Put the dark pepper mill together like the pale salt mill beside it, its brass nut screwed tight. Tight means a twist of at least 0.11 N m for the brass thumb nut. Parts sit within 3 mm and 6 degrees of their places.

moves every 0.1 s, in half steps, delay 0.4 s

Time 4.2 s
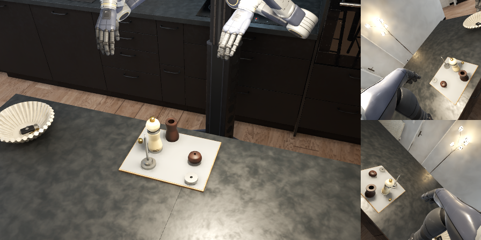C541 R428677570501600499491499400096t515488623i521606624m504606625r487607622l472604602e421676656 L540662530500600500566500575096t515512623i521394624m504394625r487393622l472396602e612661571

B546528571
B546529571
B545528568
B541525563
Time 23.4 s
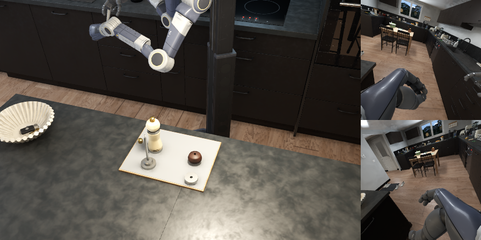C541 R393720747475561425405500532070t515504624i524589625m506590625r490541566l478539560e482724730 L391715679507562578600500492000t515456624i524448625m506448625r490459560l478460555e471706587

hold
hold
hold
hold
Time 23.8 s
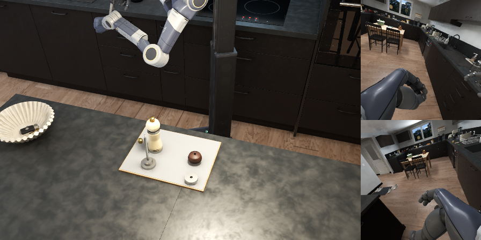C541 R403720763468561428409500541070t515504624i524589625m506590625r490541566l478539560e489724738 L394715696514562578598500482000t515456624i524448625m506448625r490459560l478460555e466706596

hold
hold
hold
hold
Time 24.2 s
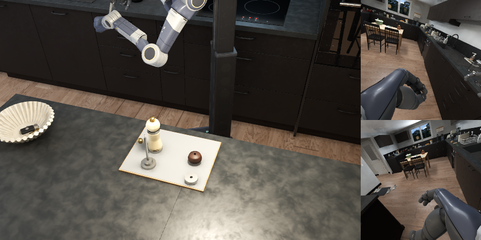C541 R403720764467562428409500542070t515504624i524589625m506590625r490541566l478539560e490724739 L394715697515561578598500481000t515456624i524448625m506448625r490459560l478460555e465706597

hold
R509514493505508492500t500498500i500502500m500502500 Lt500502500i500499500m501498500
R517532490509516485500 Lt500517502i502487502m501485502r500500502l500500502
R521542486510520479500 Lt500531502i503470502m501468502r500502503l500500503
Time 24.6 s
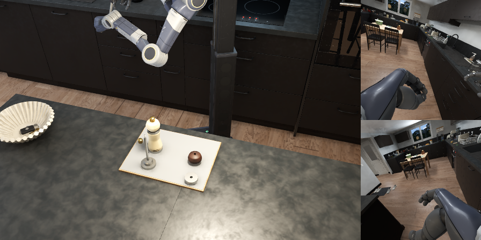C541 R404720764467561428409500542070t515504624i524589625m506590625r490541566l478539560e490724739 L394715697515562577598500481000t515456624i524448625m506448625r490459560l478460555e465706597

R521546486512522477500 Lt500534501i500468500m500466500r500502504
R521548486512524477500 Lt500526499r500501503
R521548486512524477500 Li497488498l500500501
R519548486514524475500 Lr500499501
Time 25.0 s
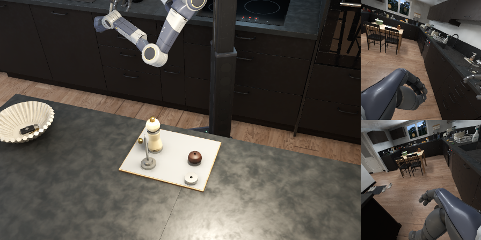C541 R405724763467566432412504547073t515503624i524590626m506591625r490541566l478539560e492724735 L394715697515562577598500481000t515459624i524445626m506445625r490459561l478460555e465706597

R521548486514524475500 Lm500499500r500499501
R521548486512522477500 Li500499500l501501502
R519548488512522477500
R519548488512524475500 Ll500501501
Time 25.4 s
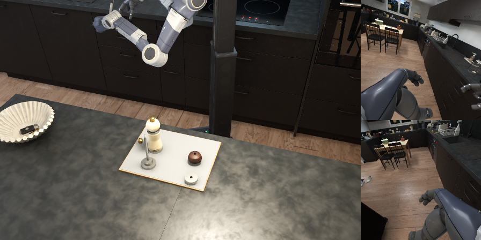C541 R409735761469577445423514563074t515503624i524591625m506591625r490541566l478539560e497725725 L394715697515561577598500481066t515494625i524414626m506412625r490460565l478460558e465706597

R519550486512524475500
R519550486514522475500
R519550488514522475500
R519550488512524477500 Ll501500500
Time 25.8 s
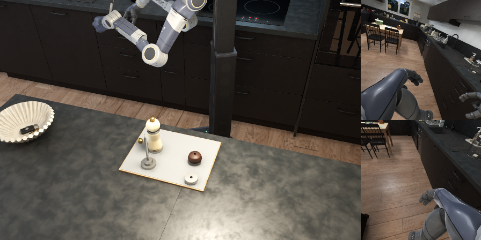C541 R414746759475587458439520577074t515502624i524591625m506591625r490541566l478539560e503724718 L394715697515561577598500481070t515496624i523411626m506411625r490460566l479461560e465706597

R519550488512524477500
R519550488512524475500
R519550488512524475500
R517550488512524477500
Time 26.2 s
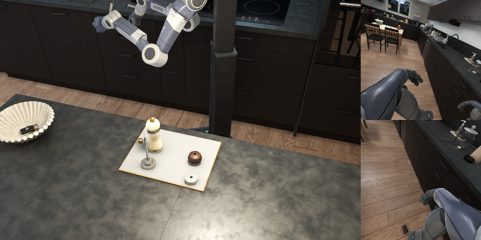C541 R418758756486595471458521588074t515502624i524591625m506591625r490541566l478539560e507723716 L394715697515561577598500481070t515496624i524411626m506411625r490460566l478461560e465706597

R517550490512522477500
R519550490512522475500
R519550488512524475500
R517550488512524477500
